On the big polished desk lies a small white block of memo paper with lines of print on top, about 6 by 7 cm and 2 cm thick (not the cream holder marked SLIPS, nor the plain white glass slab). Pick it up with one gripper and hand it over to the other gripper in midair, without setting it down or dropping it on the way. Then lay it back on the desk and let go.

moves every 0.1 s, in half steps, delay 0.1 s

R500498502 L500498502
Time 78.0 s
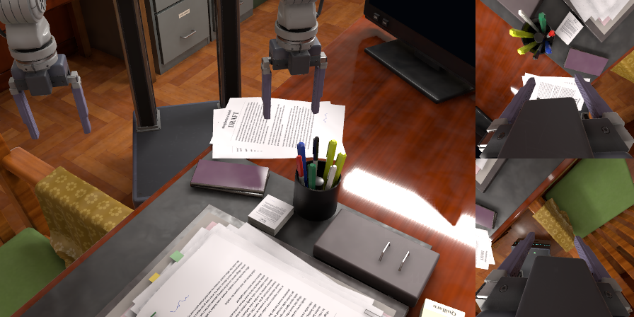C542 R417640423500600500401500485080e416577448 L521640434500600500401500485080e517577459

R512498500498496500500 L504498506498504500500
R532498498494492498500 L510498512494510500500
R558496493490486498500 L518496520490516498500
R576496491488482498500 L524496526486522498500
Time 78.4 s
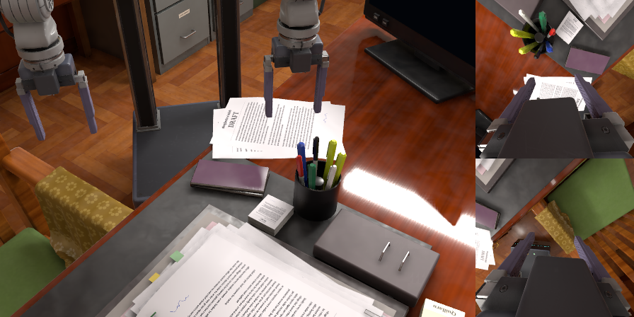C542 R423640422501600496402500479080e421577450 L523640437500600496400500492080e519577464

R588494489486480496500 L528494530484526500500
R596494489484476494500 L532494532484528500500
R598492489484476494500 L532492532484528500500
R598492487484476492500 L530492532482528502500
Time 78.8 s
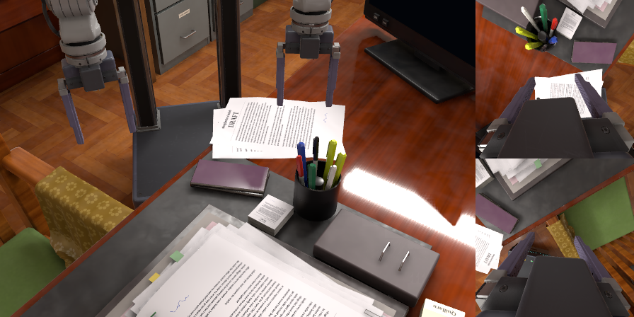C542 R440640420505599487406500465080e432577452 L529640442499599486400500509080e523577473

R600490487484476492500 L532490532482530504500
R600488489484474492500 L532488534484530504500
R600488489484474490500 L532488532484528504500
R600486487484476488500 L530488532484528504500
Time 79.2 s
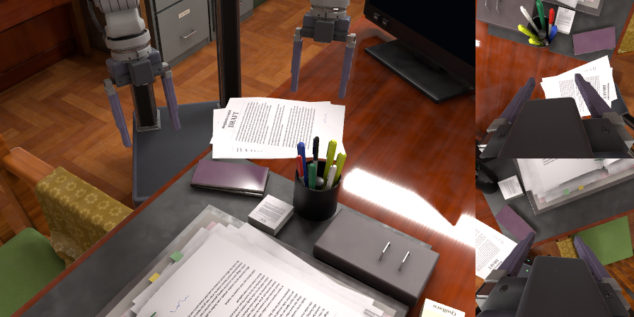C542 R464638416515596477415500447080e449577455 L536638449491596474406500533080e534577490

R598486487486476488500 L530486532484530506500
R602484487486474488500 L532484532484530508500
R600482487486476488500 L532482532484528508500
R600482487486476488500 L530482532486530508500
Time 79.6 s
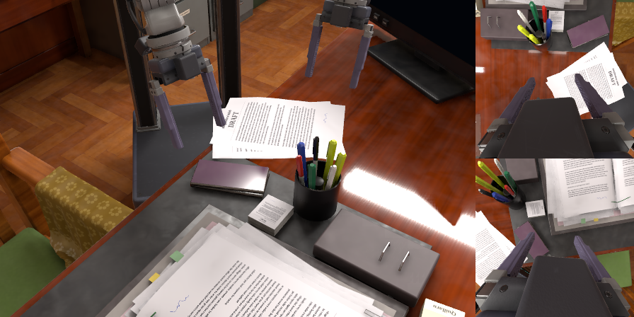C542 R483635414525592471425500434080e457577456 L542635455481592467413500550080e543577497

R594482487488476488500 L528482532488528508500
R586482489490478488500 L526482528488526510500
R570484491492482490500 L522484524490520508500
R552486495494488492500 L516488518494514506500
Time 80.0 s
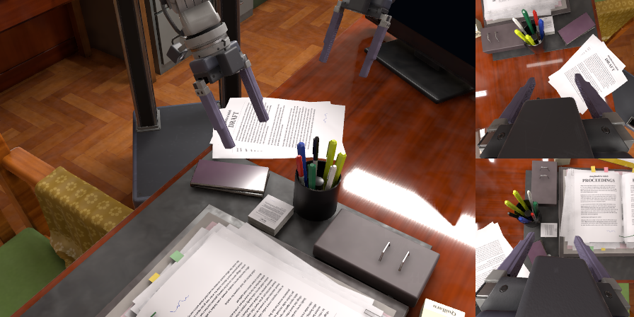C542 R504632411538587469438500422080e471577453 L549632461466587463426500567080e557577506

R528490498496492494500 L508492510496510504500
R510494500
hold
L498498502
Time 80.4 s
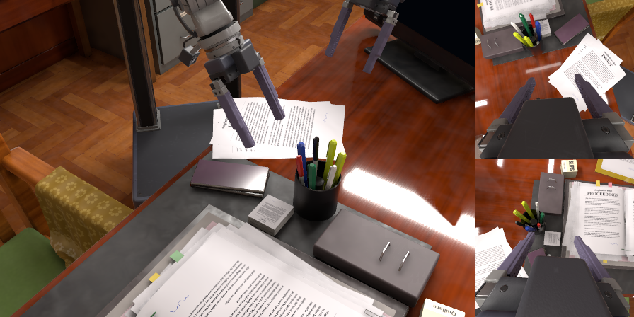C542 R508631410542586469441500419080e472577453 L550631463463586463429500571080e560577507

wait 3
L498498502
hold
hold
R498498502
R498500502 L498502502
R498510502e498512500 L498510502e498512500
R498522502e500524498 L498522500e500524500
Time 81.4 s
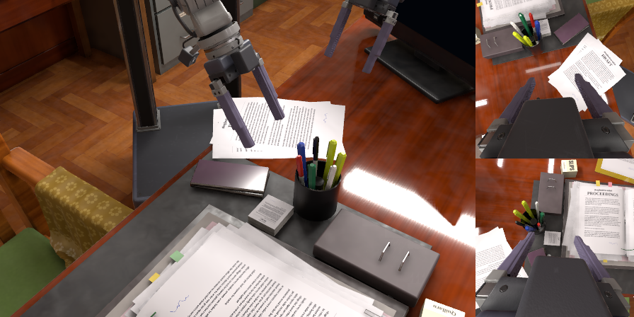C542 R508632410542585469441500419080e472578453 L550632463463586463429500571080e560578507

R498534500e500536498 L500534500e500536500
R500544500e502542496 L500544500e498542498
R500554500e506546494 L498554502e496546496
R500556502e506546494 L498556502e494546494
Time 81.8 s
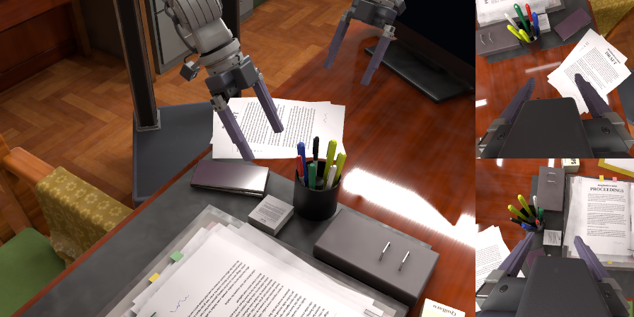C542 R508641410541586470441500419080e473587452 L550641463464586464429500571080e560587507

R498554502e504544496 L498554502e496544496
R498550502e500544498 L498550500e498544498
R498552502e500546498 L498552500e498546498
R498550502e500544498 L500550500e500544498
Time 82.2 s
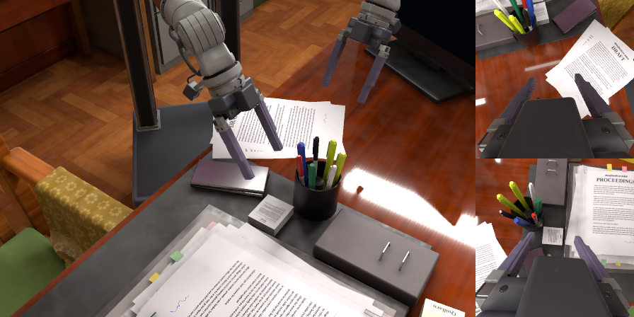C542 R508650410540586470441500419080e473595452 L550650463464586464429500571080e559595507

R500552500e502544498 L500552502e498544500
R500550500e500544498 L500550502e498544500
R500550502e500546498 L498550502e498546500
R498552502e500546500 L498552502e498546498
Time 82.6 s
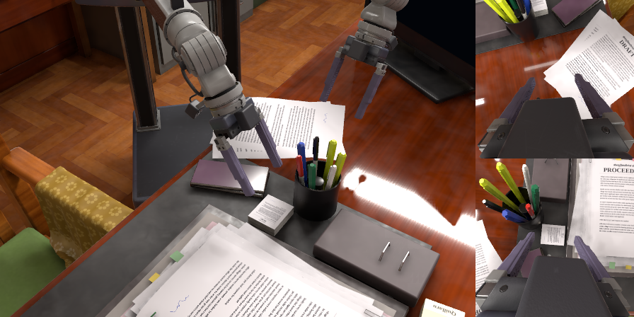C542 R508660410540586470441500419080e473604452 L550660463464586464429500571080e560604507

R498552502e500544498 L498552502e498544498
R498552500e500546498 L500552500e498546498
R500548500e498544500 L500548500e500544500
R500540500e494546504 L500540500e504546504
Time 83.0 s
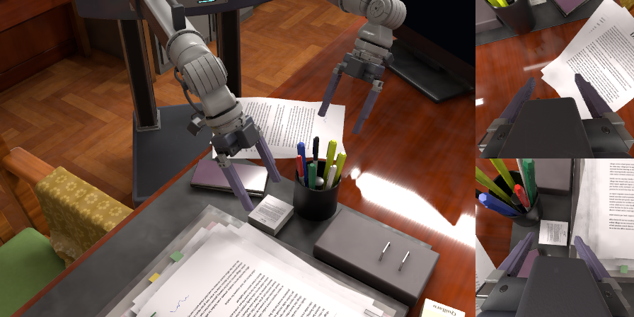C542 R508670410540586470441500419080e473615452 L550670463465587465429500571080e559615507

R498528502e494534504 L498528502e502534506
R498512502e496516502 L498512502
hold
hold
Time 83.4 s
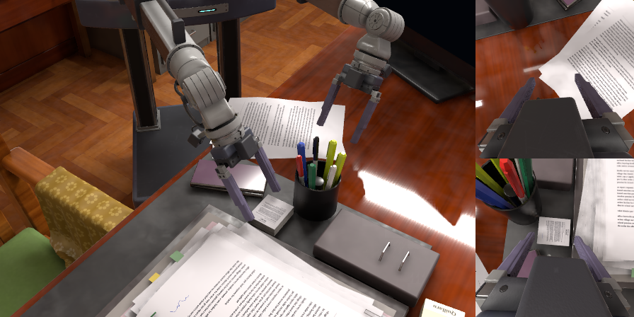C542 R508676410542585469441500419080e472622453 L550676463463585463429500571080e560622507

hold
R498502502502500502500
R498506502504500506500
R500508502506500508500
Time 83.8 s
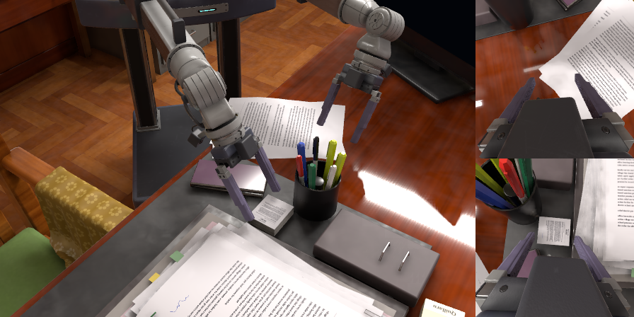C542 R508676410541586470441500419080e472622453 L550675463463585463429500571080e560622507

R500510502508502508500
R500508502506500508500
R500504502504500506500
hold
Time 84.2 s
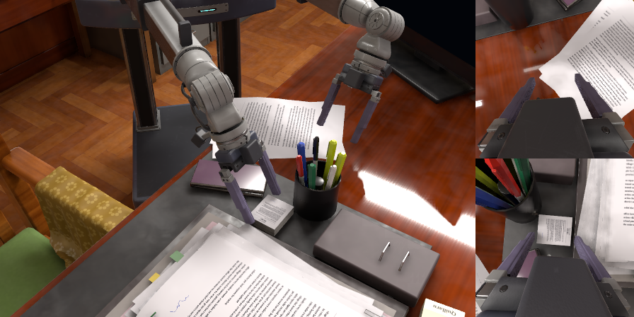C542 R508678411535590474440500420080e476622450 L550675463463585463429500571080e560622507

R498498500
hold
R498498500500500500479
hold
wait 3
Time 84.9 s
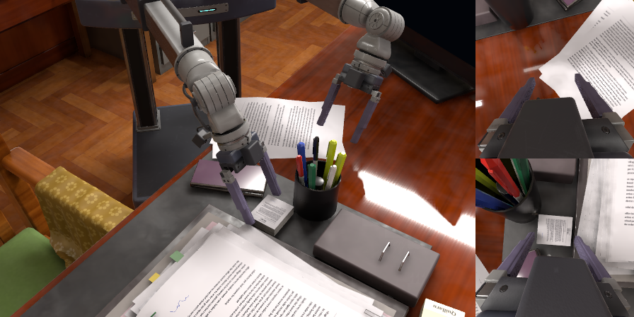C542 R508678410535590474440500420080e476622449 L550675463463585463429500571080e560622507

hold
hold
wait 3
R498494502 L500496500
R498486502e500488502 L500486500e500488500
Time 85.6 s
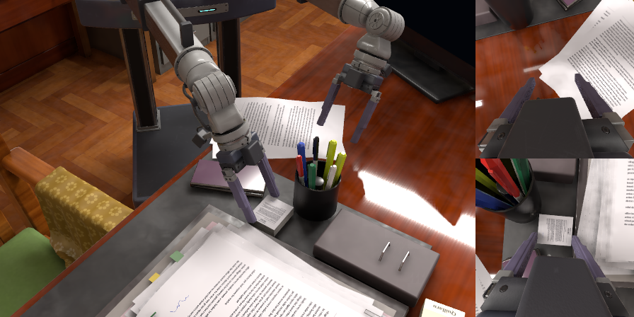C542 R508678410535590474440500420069e476622449 L550675463463585463429500571080e560622507

R500474500e500476500 L498474502e500476500
R500460500e500464500 L498462502e498464502
R498450502e498458504 L500452502e500458502
R498440502e494454506 L500442502e504454504
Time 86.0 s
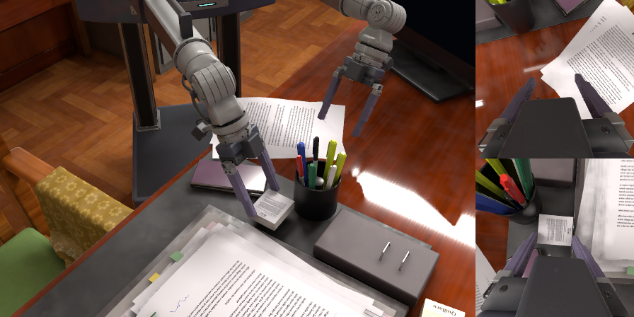C542 R508673410535590474440500420069e476617449 L550670463463586463429500571080e560617507

R498438502e494454506 L498438502e504454506
R500440502e496454504 L498440500e502454504
R500442500e498456502 L500446500e500456500
R500442500e498456502 L500444502e500456500
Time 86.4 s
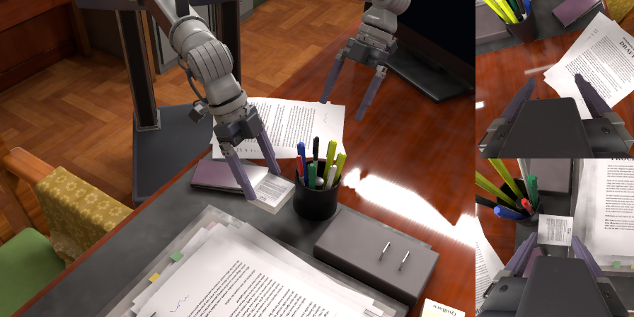C542 R508662411536589473440500420069e475607450 L550659463462584462429500571080e561607508

R498444502e498456502 L498446502e500456502
R498442502e498456502 L498444502e500456502
R498442502e500454502 L498444500e500454500
R498444500e500456502 L500446500e500456500
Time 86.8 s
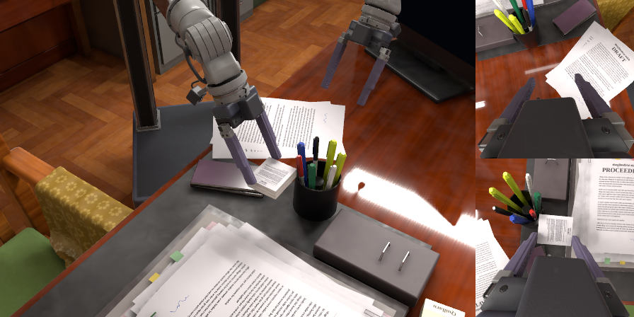C542 R508652410536589473440500420069e475597450 L550649463462585462429500571080e561597508

R500442500e498456502 L500444502e500456502
R500442500e498456502 L498444502e500456502
R498442502e498456502 L498444502e500456502
R498446502e500456502 L498448500e498456498
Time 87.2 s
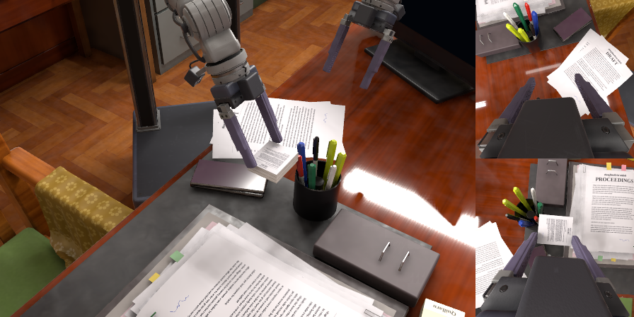C542 R508642410536589473440500420069e475587450 L550639463462585462429500571080e561587508

R498454502e504456498 L498456500e496456496
R500466502e506466496 L498466502e496466496
R500482502e502484498 Le498484500
Re500498500
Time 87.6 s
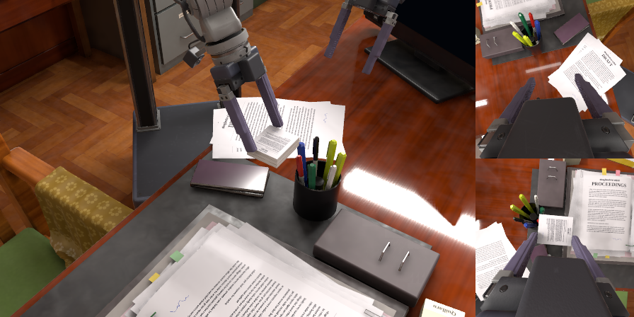C542 R508634410535590474440500420069e476578450 L550631463463586463429500571080e560578507

L500498500
hold
hold
R502496510498492500500 L498498502500502498500
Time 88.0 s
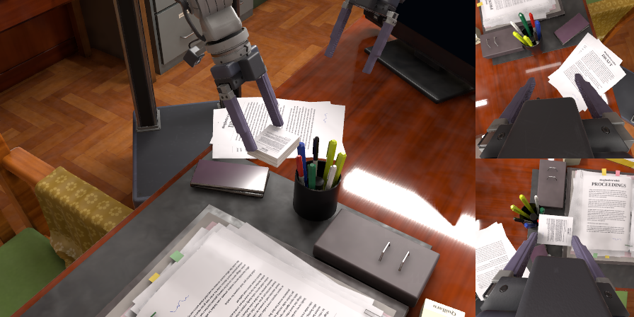C542 R508634410535590474440500420069e476578450 L550631463463586463429500571080e560578507

R508496520496484502500 L496500500500504496500
R514496532494478502500 L496500500498506494500
R516494540494472502500 L498500498498508492500
R518494544492468500500 L496500498498510492500
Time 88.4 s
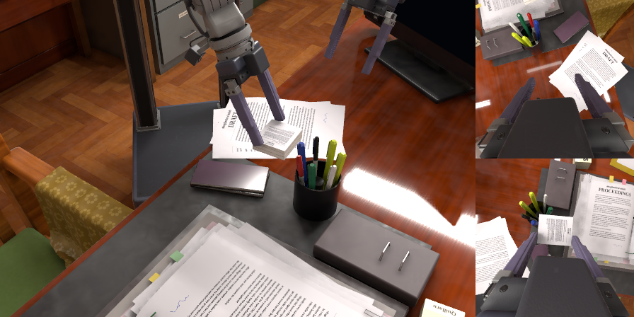C542 R511634416537590477453496412069e477578454 L550632463465587464432503573080e559578507

R522494546492466500500 L496502498498510492500
R522496548492466500500 L496502500496510492500
R522494548492466500500 L496500498496510492500
R520494548492466500500 L496500498496510492500
